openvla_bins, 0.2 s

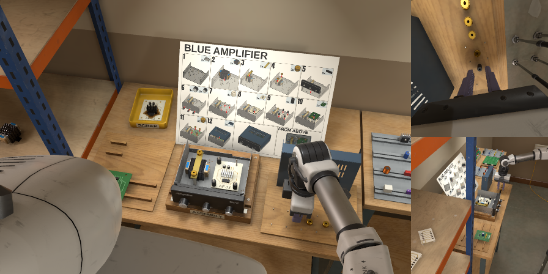R 226 184 1014, 4 63 78, -21 77 -61, 26. Base. Camera 961, -4 -63 -77

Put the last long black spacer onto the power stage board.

129 134 135 128 128 128 60 128 128 128
